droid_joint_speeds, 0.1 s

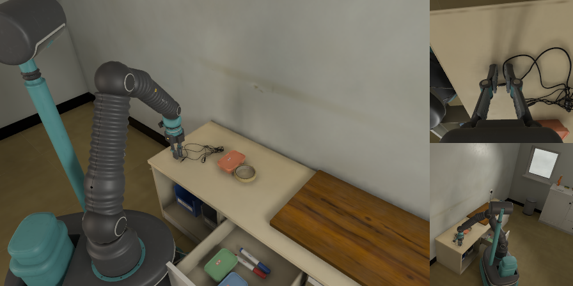R joints -69 25 114 0 41 116, 236 461 416, 0 0 -100, 73 68 0, 12. Torso joints 89. Camera 399 -596 1282, 0 79 -61, 100 -4 -4

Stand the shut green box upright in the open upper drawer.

[0.00, -0.10, -0.04, 0.00, 0.14, 0.00, 0.87, 0.000]
